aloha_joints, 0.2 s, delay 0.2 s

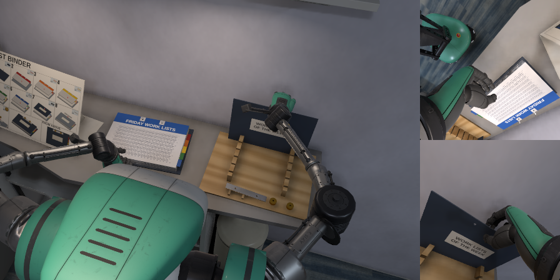R joints 95 38 -96 74 44 -45 62, 727 -208 1074, 37 -2 -93, 93 -5 37, 14, tips 15 33 124, 24 61 126, 7 62 125, -10 40 67, -21 39 59. L joints 91 75 -104 122 64 -61 -132, 474 275 957, 85 -10 -52, 52 -6 85, 12, tips 15 -33 125, 21 -60 125, 4 -60 125, -12 -61 121, -27 -63 109. Torso joints 318. Base. Camera -248 -171 2050, 62 12 -77, 25 -97 5
[1.580, 1.300, -1.807, 2.135, 1.124, -1.072, -2.302, 0.12, 0.015, -0.033, 0.125, 0.021, -0.060, 0.125, 0.004, -0.060, 0.125, -0.012, -0.061, 0.121, -0.027, -0.063, 0.109, 1.651, 0.669, -1.680, 1.287, 0.761, -0.778, 1.075, 0.15, 0.015, 0.033, 0.124, 0.024, 0.061, 0.126, 0.007, 0.062, 0.125, -0.010, 0.040, 0.067, -0.021, 0.039, 0.059, 0.318, 0.000, 0.000, 0.000]

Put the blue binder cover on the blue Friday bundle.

[1.579, 1.333, -1.804, 2.174, 1.091, -1.057, -2.284, 0.12, 0.015, -0.033, 0.125, 0.021, -0.061, 0.125, 0.004, -0.059, 0.125, -0.012, -0.061, 0.121, -0.027, -0.063, 0.109, 1.652, 0.670, -1.680, 1.289, 0.760, -0.779, 1.075, 0.14, 0.015, 0.033, 0.124, 0.024, 0.061, 0.125, 0.007, 0.061, 0.125, -0.011, 0.040, 0.066, -0.021, 0.039, 0.059, 0.317, 0.000, 0.000, 0.000]
